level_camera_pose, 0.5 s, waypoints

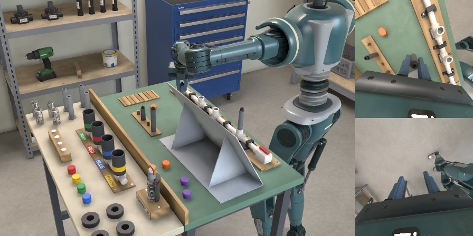R 649 846 2000, 1 100 -1, 46 -1 -89, 50. L 27 836 1625, 2 98 21, 99 2 -16, 20. Base. Camera 997, 0 52 85, 100 -1 0
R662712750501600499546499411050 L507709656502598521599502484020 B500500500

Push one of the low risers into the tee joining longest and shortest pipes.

L540712652516598512558500419001
